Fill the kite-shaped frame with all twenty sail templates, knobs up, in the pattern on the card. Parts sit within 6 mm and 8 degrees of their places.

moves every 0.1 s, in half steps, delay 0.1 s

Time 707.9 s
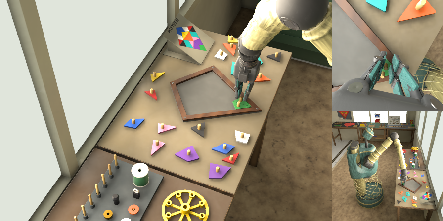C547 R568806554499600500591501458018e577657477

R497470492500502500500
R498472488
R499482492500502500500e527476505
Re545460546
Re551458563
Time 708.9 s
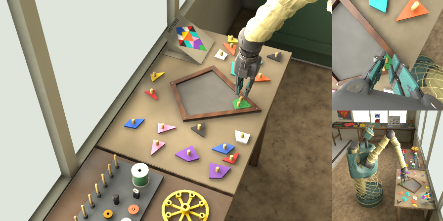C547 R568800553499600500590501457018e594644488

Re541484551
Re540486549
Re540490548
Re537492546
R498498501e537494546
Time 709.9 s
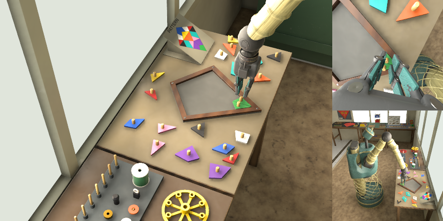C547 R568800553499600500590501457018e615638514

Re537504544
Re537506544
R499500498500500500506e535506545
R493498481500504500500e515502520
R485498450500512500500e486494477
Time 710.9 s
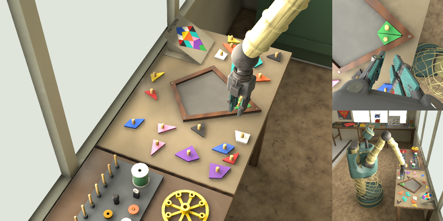C547 R559799528500600501580501440024e615637510

R464500383498526501500e465496411
R462498384498528501500e469498409
R462498384498528501500e470500409
R463500386498526501500e476502411
R464500390498524501500e481506414
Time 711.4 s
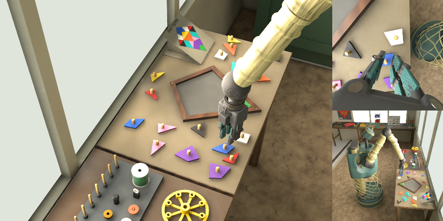C547 R549799496500600501562501422024e605636483

R469504405498522501500e483510426
R474512426498518501500
R484516453498510501500
R491514475498506501500
R497508491
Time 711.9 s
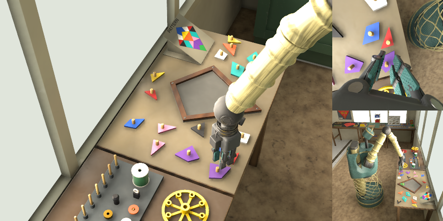C547 R542802476500600501549501413024e599639464

hold
hold
R500500500
hold
hold
R500512500
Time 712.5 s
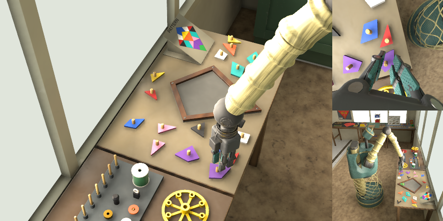C547 R542803476500600500548500412024e598639463

R501526502501500502500
R501530502
R500522500501500502483
R502512499
R502508499
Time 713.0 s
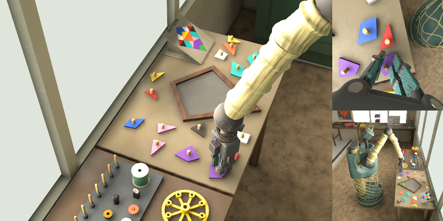C547 R542808476498600500548501412021e594642464

hold
hold
R500492500499500498496
R500476500
R500462500
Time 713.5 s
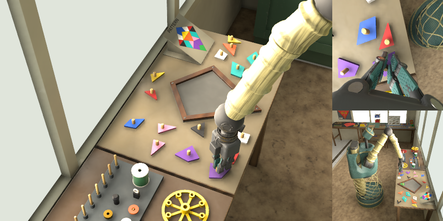C547 R542808476498600500548501412011e594642465

R502454499500498500500
R502454506500496500500e538474506
R501460516500490500500
R503476539500474500500
R505492564500456500500
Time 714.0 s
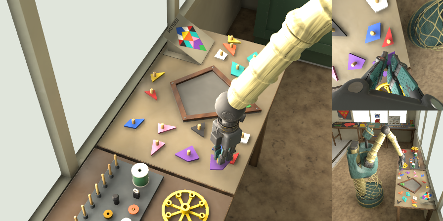C547 R542797477498600500552501414011e603636465

R507500588499440498500
R509500605502428499500
R511500611502424499500e524508631
R510500609502422499500
R508500609502422499500
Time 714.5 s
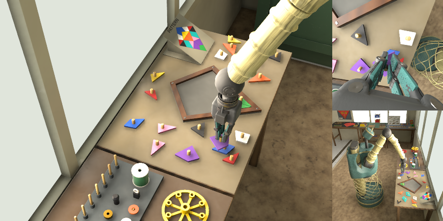C547 R545796502499600499590500456011e608636495

R508500607503422501500
R506498604503422501500e549528623
R508500601502422499500
R507500599502426499500
R506500591503430501500
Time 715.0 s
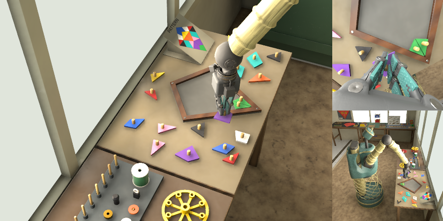C547 R547796531499600499596501529011e621643530

R506506572503442501500e545538582
R506512553503458501500
R502514531502474499500
R500510513500488500500
R499504503500496500500
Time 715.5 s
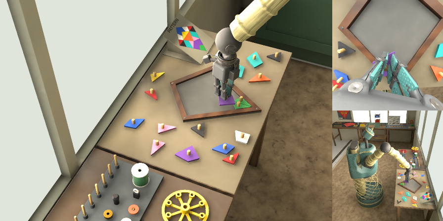C547 R549799549499600500572501569011e631653549

hold
R499500498
R499500498
hold
hold
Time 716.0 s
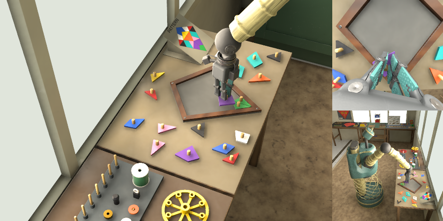C547 R549800549499600500571501571011e631653550

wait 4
R499498498
hold
hold
hold
R502514499
R504528499500498500500
R502532499
R500524500
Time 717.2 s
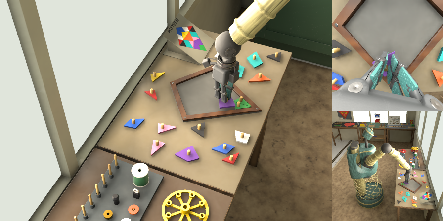C547 R549803549500600499570501571011e629654550

R503514497
R504508494e494504502
R503504497e499504503
R500502500500500500510e499502503
R499502498500500500507e498502501
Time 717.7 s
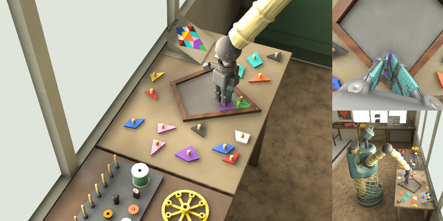C547 R550807549499600500570501571011e626656551

hold
hold
hold
hold
R500498500
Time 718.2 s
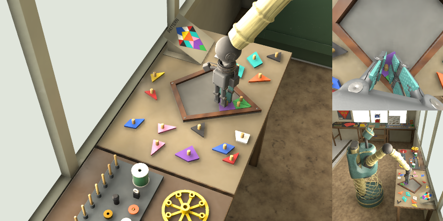C547 R550807548499600500570501571018e626656551

hold
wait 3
R502484499
R499468498
R498464494500504500500
R493468486500508500506
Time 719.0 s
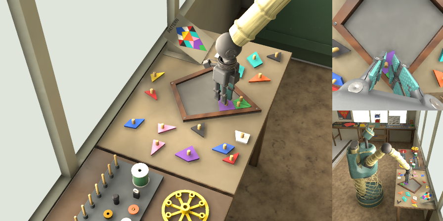C547 R550803548499600500571501571018e628655550

R481482469500520500500e481484470
R467494448499532498500e452484453
R454500429499544498500e432482431
R447498415500552500500e423480412
R445498409500556500500e425482405
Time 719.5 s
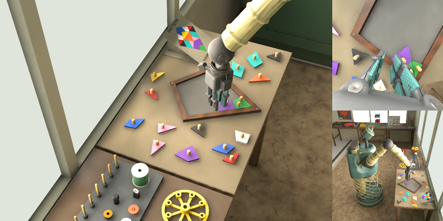C547 R541800535500600499588500548024e620650539

R445498409500556500500e428486402
R445500407500556500500e434490402
R446498406500556500500e440494400
R449500408498554501500e447496402
R451500413499552503500e453500408
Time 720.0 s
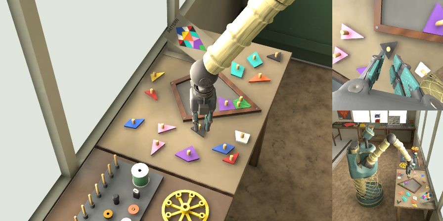C547 R526799510500600500600500496024e600646512

R459508430501542502500e459506425
R469516447500530500500e465512447
R483516468498518501500e477512470
R491512486498510501500
R499506496
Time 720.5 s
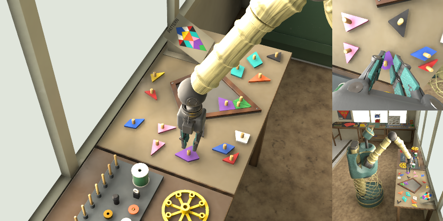C547 R518802495500600500594500466024e589648493

hold
hold
R500500500
hold
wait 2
R501510502501500502500
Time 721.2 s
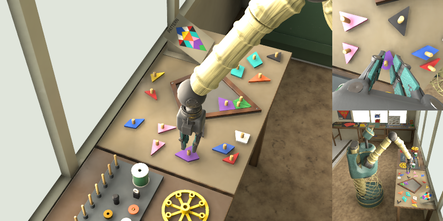C547 R517803495500600500594500466024e589649492

R501522502
R501526502
R500522500501500502483
R500514500
R500506500
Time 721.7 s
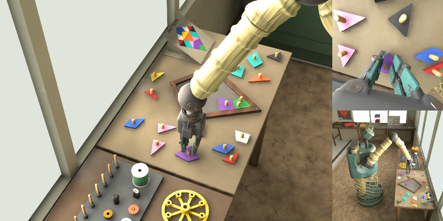C547 R517808495499600500594501466024e586651492

R500502500
hold
R500502500500500500496
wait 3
R500488500
R502474499
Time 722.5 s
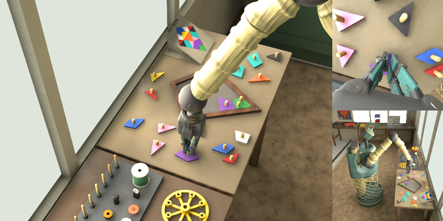C547 R517809496498600500594502466011e585651493

R503460503
R508454512500498500500
R520454533499496498500e542474530
R534462556499496498500e548476547
R546478577500494500500e547482558
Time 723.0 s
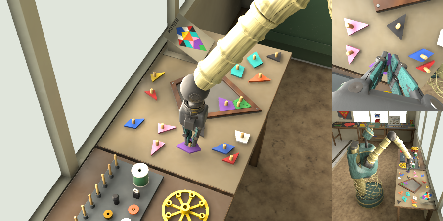C547 R520799499498600500594501467011e593646495

R553492592500494500500e544488565
R557500597501494497500e543494568
R559500598502492499500
R559500596502492499500
R559500596502492499500
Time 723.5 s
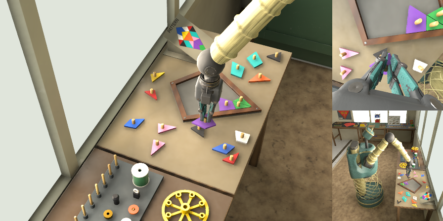C547 R534796523499600500596501473011e607642513

R557500597501492497500e552502565
R557500597499494498500e555506568
R556500595500494500500e554506559
R552500588502494499500e550506553
R542506572502494499500
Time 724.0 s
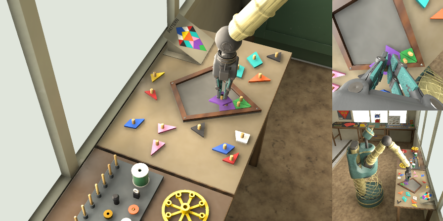C547 R550796550499600499598501479011e622643531

R531512553502496499500
R517514532
R507512514
R503506503
R500502500
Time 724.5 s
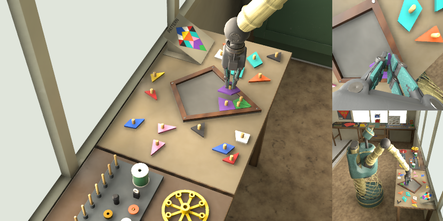C547 R558799563499600500598501482011e627646539

hold
hold
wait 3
R502514499500498500500
R502530499
R500532500
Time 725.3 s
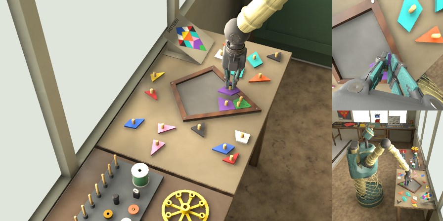C547 R558801563499600500598501483011e626647539

R500524500
R505514496
R508508493
R506504494
R501502497502500499510
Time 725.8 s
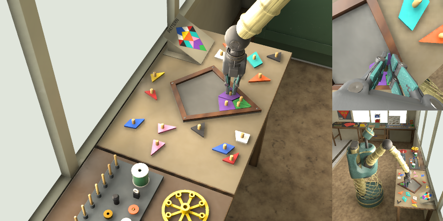C547 R559807562499600500599501483011e622649540

R500500500500500500507
R499500498500500500500e506502506
hold
hold
hold
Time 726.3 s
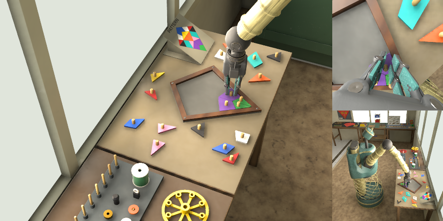C547 R559807562499600500599501483018e622649540

hold
hold
R500482500
R500466500
R500462494
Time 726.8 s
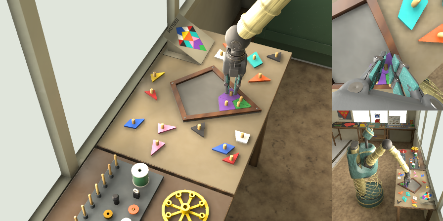C547 R559805562499600500599501483018e623649540

R499468484500502500506
R493482462
R489494438500504500500
R486498416500506500500e470484451
R483498402500508500500e468482443
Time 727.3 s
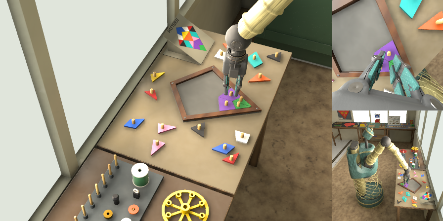C547 R557799552499600500598501481024e624644533

R483498396500508500500e463482437
R482500392498506501500e464486434
R482500392497506499500e466488433
R480500395497508499500e468490433
R481498396498508501500e473490433
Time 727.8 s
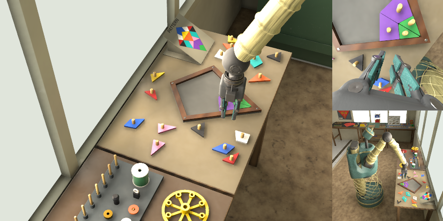C547 R552799523500600500597501474024e614639514

R483500402498506501500e475492439
R487508420498506501500e475500452
R490516442e474506467
R493516467e480508486
R497512484e488506496
